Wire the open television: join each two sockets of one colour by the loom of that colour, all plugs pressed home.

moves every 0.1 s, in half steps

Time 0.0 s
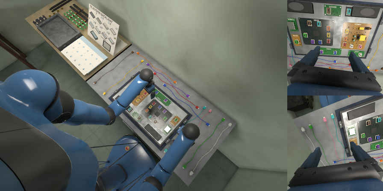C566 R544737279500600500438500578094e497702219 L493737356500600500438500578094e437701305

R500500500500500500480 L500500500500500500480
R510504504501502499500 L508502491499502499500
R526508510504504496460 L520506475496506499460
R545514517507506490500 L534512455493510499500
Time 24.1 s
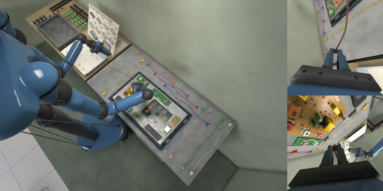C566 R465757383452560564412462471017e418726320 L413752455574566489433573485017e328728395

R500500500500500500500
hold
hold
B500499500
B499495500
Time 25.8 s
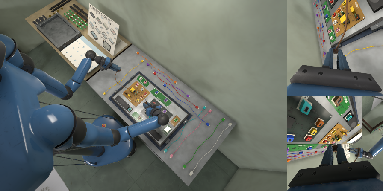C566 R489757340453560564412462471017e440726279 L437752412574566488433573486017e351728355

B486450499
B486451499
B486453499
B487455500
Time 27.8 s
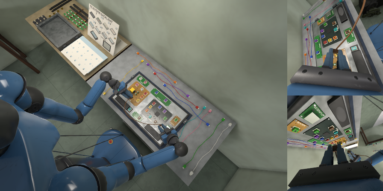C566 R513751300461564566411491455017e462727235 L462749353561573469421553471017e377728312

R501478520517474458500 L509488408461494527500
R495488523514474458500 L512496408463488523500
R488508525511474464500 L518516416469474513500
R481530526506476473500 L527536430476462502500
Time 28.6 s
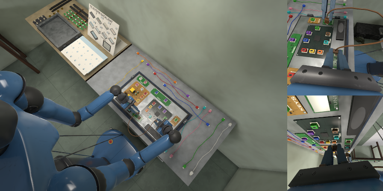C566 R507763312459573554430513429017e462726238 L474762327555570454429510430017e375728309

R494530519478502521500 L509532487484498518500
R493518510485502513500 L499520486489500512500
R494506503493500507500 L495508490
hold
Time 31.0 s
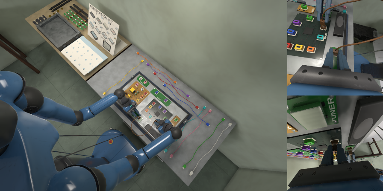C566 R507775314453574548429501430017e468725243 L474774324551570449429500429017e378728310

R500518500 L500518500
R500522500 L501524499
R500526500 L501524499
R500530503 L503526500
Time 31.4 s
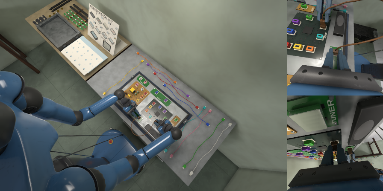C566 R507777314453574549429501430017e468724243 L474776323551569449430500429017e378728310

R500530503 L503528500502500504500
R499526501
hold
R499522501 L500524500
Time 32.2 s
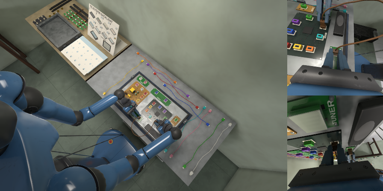C566 R507777314453574548429501430017e468725243 L474776323551569449430500429017e378728310

hold
R500506500 L499508501
R500502500497500500510 L499504501502500504510
R500500500497500500508 L499502501502500504508
hold
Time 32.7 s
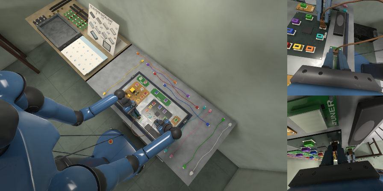C566 R507777314453574548429501430017e468725242 L474776323551570449429500429017e378728310

hold
hold
hold
hold
hold
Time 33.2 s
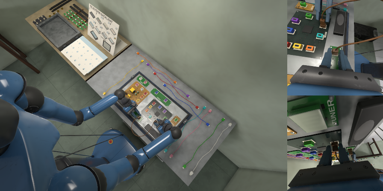C566 R507777314453575547429500430025e468725243 L474776324550571450430499429025e378728310

R510484490 L489484512
R523464478501502501500 L475466524501502499500
R536444467504506501500 L463448537503506497500
R544430459506512503500 L456434544507512495500
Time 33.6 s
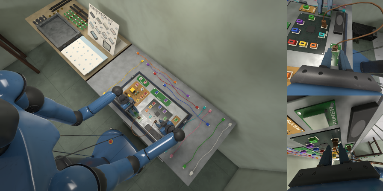C566 R512769309454574549427501431025e469725241 L469769329550571450428501430025e376728310

R548418454506516505500 L451420550515516490500
R545412460506518508503 L454416553521518484503
R537428480505518513500 L470434559529518478500
R527454503501516517500 L494460565539514473500
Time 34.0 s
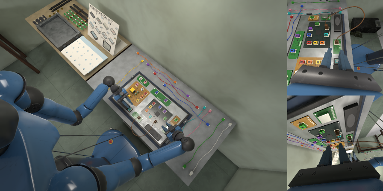C566 R521752301457569558419499442025e473724239 L460753340553572455422520441028e376728310

R515480525494512521500 L515488566546512471500
R503500538488508525500 L531508564547510473500
R492510544484504526500 L539520561549508477500
R485514546481504526500 L542526561550506478500
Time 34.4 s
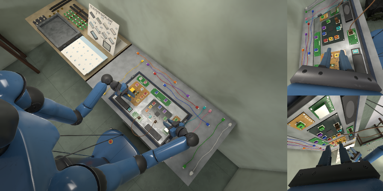C566 R522750309449565556417479448028e480721243 L466753355565572476425554461028e376728311

R481514545480504525500 L545528558550506481500
R475516545478502523500 L545526555550506484500
R469516542477502522500 L545522555553506487500
R466516540475502521500 L544522552553504489500
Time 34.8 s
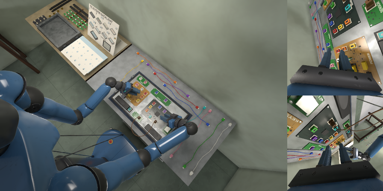C566 R518753318439563548421459454028e485717251 L475758365572569496431571485028e377728311

R466514534477502519500 L540516545548504492500
R468510525481504515500 L533512538541504494500
R475506518485504510500 L524508527531504496500
R483504512490502507500 L515504516521502498500
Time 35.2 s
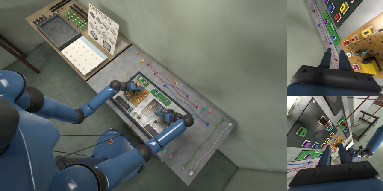C566 R510756325431561539428441465028e486715256 L483762376576562517435575515028e379728312

R492502506494500503500 L507502507511500500500
R496500502
L500500500
hold
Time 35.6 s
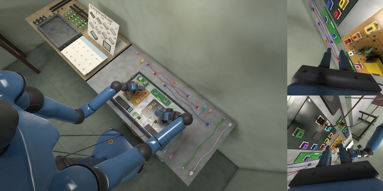C566 R509757326430561537428439466028e486715257 L484762377576561520436574519028e379728312

hold
hold
R501500499
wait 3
B501502500
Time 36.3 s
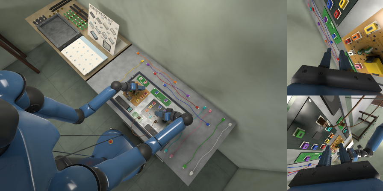C566 R509757326430561537428439466028e486715257 L484762377576561520436574519028e379728312

B506510500
B513521501
B519532501
B525541501
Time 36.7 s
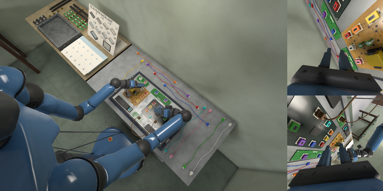C566 R507756333430561537429439466028e484715266 L482762385576561521435574519028e377728321

B529547501
B531551501
B531552501
B531551501
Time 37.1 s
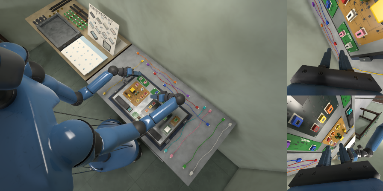C566 R502757357430561537429439466028e478715292 L476763408576561520436574518028e371728347

B529548501
B525542501
B521535501
B516526501
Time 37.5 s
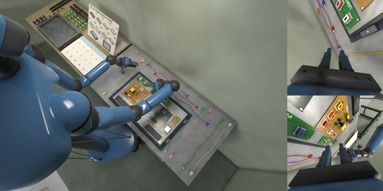C566 R495757383430562536429439466028e472715314 L470763434576561520436574518028e365728368

R501498493501500501500 B509515501
hold
hold
hold
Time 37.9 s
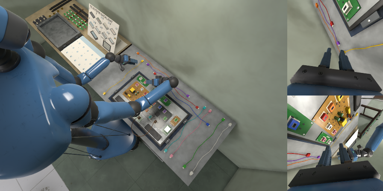C566 R494757387430561536429439465028e471715318 L468763438576561521436574518028e364728372

hold
R499500504
hold
hold
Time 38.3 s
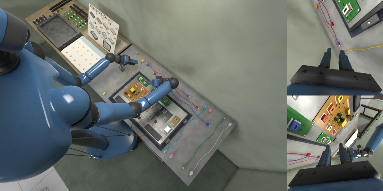C566 R494757387430561536429439465028e471715318 L469762438576561521435574518028e364728372

hold
hold
hold
R490502505496502502500 L505506507507502504500
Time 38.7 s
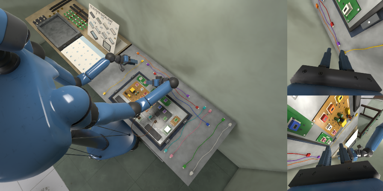C566 R494757387430561537429439465028e471715318 L469762438576561521435574518028e364728372

R479504511489502503500 L508514518515506511500
R468506514483502506500 L514518526522510518500
R461506516480504506500 L517520532528512520500
R455506516478506507500 L518524533533512523500
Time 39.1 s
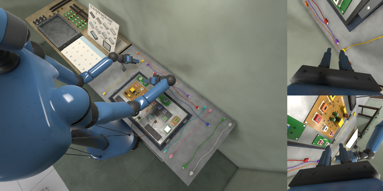C566 R489758389428562532431433473028e469715320 L471766442572565525430565531028e369727376

R450506516475506507500 L521524536536514525500
R447506516473506508500 L520524537535516527500
R448506518473506508500 L518522539535516527500
R448506518475506507500 L518522539535516527500
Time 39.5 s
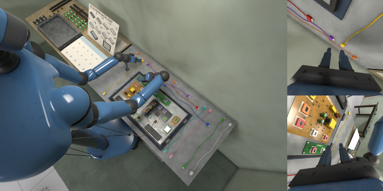C566 R477759393426563522434425492028e465715323 L476772451561570537425536556028e377725381

R450504516476506505500 L518520539532516527500
R455504513477504504500 L515516533529514524500
R464502510480504504500 L511512526525512520500
R472500507486504503500 L508508518519510515500
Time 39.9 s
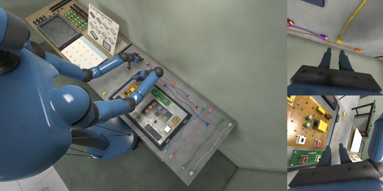C566 R467760397424564514437423507028e462715326 L480776459553571547428508569028e384722385

R480500504492502503500 L506504514513506509500
R487500502496502502500 L503502506507502507500
L501500501
R500500500500500500500
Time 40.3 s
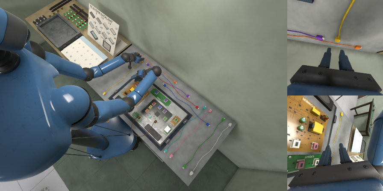C566 R464760397424563512438423512028e461716326 L481777461550571550430499571028e386721386

hold
hold
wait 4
R499500501 L499498501
hold
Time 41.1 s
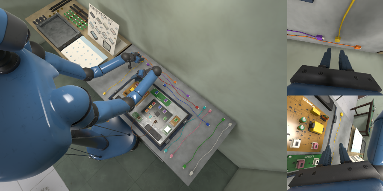C566 R464761398424563512438423512028e461715327 L480776461550571550430500571028e386721387

hold
L499500499
L499504499
L497520500
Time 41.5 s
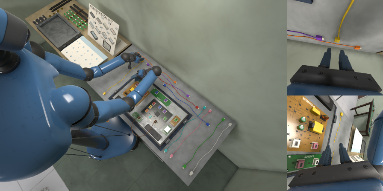C566 R464761398424563512438423512028e461715327 L480777461550571550430500571028e386721386

L497534503
L497540503499500499500
L499536501
L499528499
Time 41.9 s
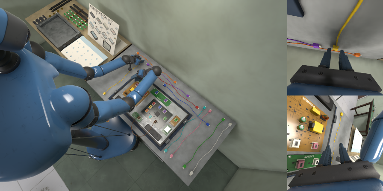C566 R464761398424563512438423512028e461715327 L480785461550571549430500571028e388720388

L500518500
R499498499 L500512500
hold
L499504499
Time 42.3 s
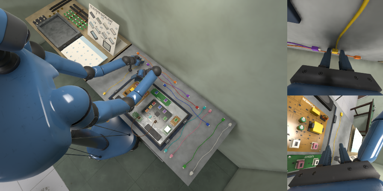C566 R464760397424563512438423512028e461715327 L480788461551570550430500571028e389719389

hold
L499504499500500500472
hold
hold
hold
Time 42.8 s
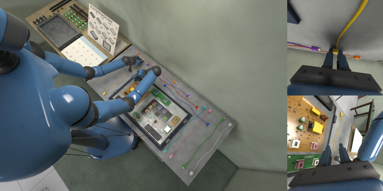C566 R464760398424563512438423512028e461715327 L480788461551570550430500571017e389719388

hold
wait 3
R482502502492502500500 L500484497
R459506503480502501500 L496462496
R436510504470504500500 L489444498499498499500
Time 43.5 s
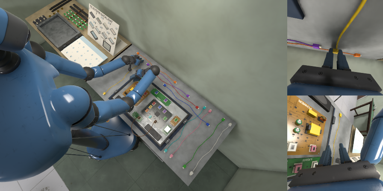C566 R460761398423564508438423518028e459716328 L480784461551570550430500571017e387720387

R421512503463506499500 L476440500498496496500
R412518498459506495500 L468444503498496490500
R409524492454506493500 L462452506497496489500
R409528487453506492500 L461458510495496487500
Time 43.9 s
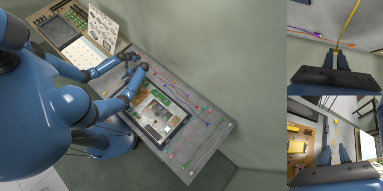C566 R441765398425566491437435543028e452716331 L473772461553569550428506569017e379724383

R410528482454506488500 L458462513494498486500
R411530475455506483500 L457464514494504486500
R414532469457504482500 L457466514492508488500
R417532464457502479500 L457470514492512488500
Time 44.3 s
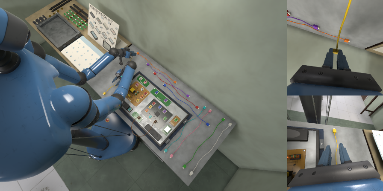C566 R421772393432568471434461564028e443716334 L464764464561565545431517570017e372726381

R421530462459500476500 L458474513494516489500
R431526466467500477500 L460480514497516489500
R444520472472500480500 L461484516498516490500
R458516478478500485500 L467488513498512493500
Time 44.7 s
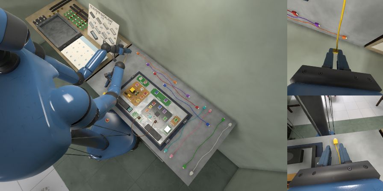C566 R406778385444568452430492570028e435715337 L454759468571561535441525577017e367726381

R470510483485500489500 L476492508498508496500
R484504491 L487496502
R497500497499500499500 L497498500500502500500
hold
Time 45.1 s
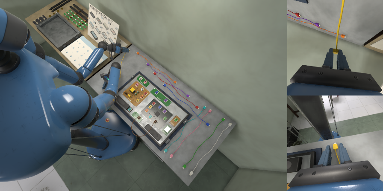C566 R401780383448567447429500571028e433714338 L451758469574560531445526579017e366726382

R500500500
hold
hold
hold
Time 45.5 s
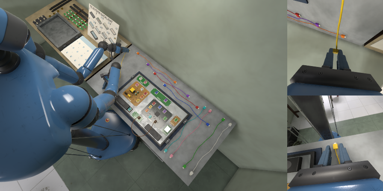C566 R401780383448567447429500571028e433714338 L451758469574560531445526579017e366726382

R491504489500502500500
R482512478
R485524481500502500500
R493530490
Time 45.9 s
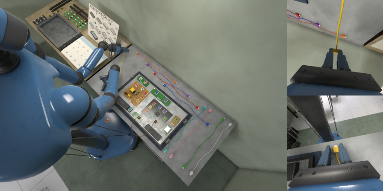C566 R399784380447567448430500572028e432716335 L451758469574560531445526579017e366726382

R496528499
R499520501
R500512500
R500506500
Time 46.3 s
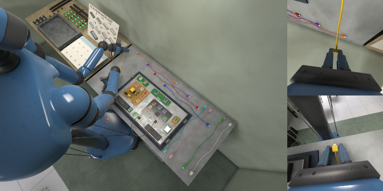C566 R398788380447567448430500572028e432714338 L451758469574560531445526579017e366726382

hold
hold
R500502500500500500472
hold
hold
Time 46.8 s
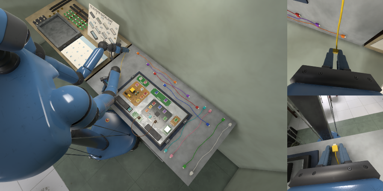C566 R398788380446567448430500572028e432714338 L451758469574560531445526579017e366726382

hold
hold
R500502497
hold
hold
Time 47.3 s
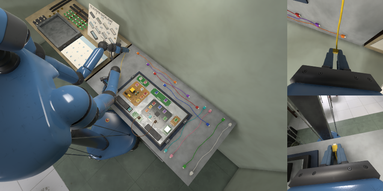C566 R398788380447567448430500572017e432714338 L451758469574560531445526579017e366726382

R504490501 L492510506496492502500
R509478508501500501500 L483524512490482502500
R518464516507500501500 L477532516485472502500
R526458519514498502500 L474534519483466503500
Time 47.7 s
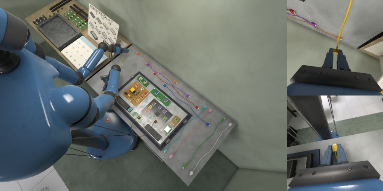C566 R401783382446568450430498572017e433715336 L448763471569563536435531570017e366726382

R538458518527498506500 L475528518480462504500
R547460514540496510500 L478520515480462504500
R555460505547494508500 L482512511482464502500
R561462496550494505500 L487506505482468502500
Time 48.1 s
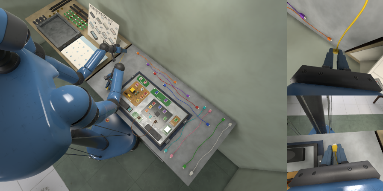C566 R409775385444575465429479567017e436721324 L443767474557570543420537547017e367726382

R569464487550492505500 L489502500482470502500
R577464481550490502500 L491502495482474502500
R585466478548490498500 L492502485482476502500
R593468477547488497500 L493502478479476502500
